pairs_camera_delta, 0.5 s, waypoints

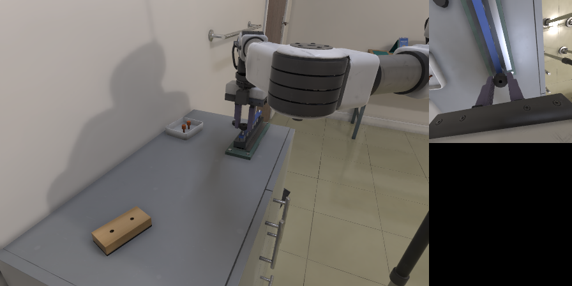R 86 -53 788, -3 88 48, 90 23 -36, 27. Base. Camera 419, 3 -88 -48

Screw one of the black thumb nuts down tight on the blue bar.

position x=-1 y=+12 z=+6 grip=-27 | base forward=+0 left=+0 turn_left=+0.0
